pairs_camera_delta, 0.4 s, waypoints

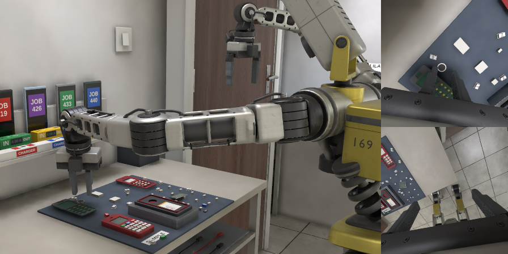R 165 -147 1374, -2 98 21, 73 -13 67, 110. L -299 174 1191, -1 94 35, 100 2 -3, 29. Base. Camera 466, 2 -98 -20

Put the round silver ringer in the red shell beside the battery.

R: position x=+0 y=+0 z=+0 | L: position x=-6 y=+9 z=+4 rotation rx=+0.2 ry=+1.2 rz=+0.7
